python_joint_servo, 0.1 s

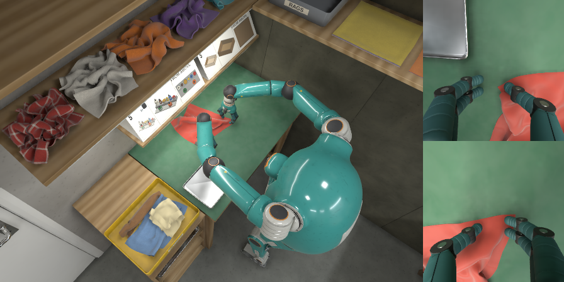R joints 75 45 -70 67 -98 79 29, 564 -229 17, 0 0 -100, -99 -13 0, 38, tips 0 -28 145, 12 27 147, -12 27 147. L joints 89 13 -81 43 -89 80 48, 539 -13 20, -8 -1 -100, 100 1 -8, 35, tips 0 27 145, 12 -25 147, -12 -25 147. Torso joints 479. Base. Camera 41 611 1422, 31 -41 -86, -78 -62 1
right.servo_j([1.311, 0.792, -1.224, 1.171, -1.719, 1.371, 0.514])
right.gripper.move(0.038)
right.move_thumb(0.000, -0.028, 0.145)
right.move_index(0.012, 0.027, 0.147)
right.move_middle(-0.012, 0.027, 0.147)
left.servo_j([1.555, 0.222, -1.415, 0.756, -1.546, 1.389, 0.839])
left.gripper.move(0.035)
left.move_thumb(0.000, 0.027, 0.145)
left.move_index(0.012, -0.025, 0.147)
left.move_middle(-0.012, -0.025, 0.147)
torso.move(0.479)
base.move(0.000, 0.000, 0.000)

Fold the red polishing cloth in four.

right.servo_j([1.309, 0.789, -1.225, 1.166, -1.721, 1.366, 0.511])
right.gripper.move(0.039)
right.move_thumb(0.000, -0.028, 0.146)
right.move_index(0.012, 0.028, 0.147)
right.move_middle(-0.012, 0.027, 0.146)
left.servo_j([1.555, 0.211, -1.415, 0.733, -1.544, 1.389, 0.826])
left.gripper.move(0.038)
left.move_thumb(0.000, 0.030, 0.146)
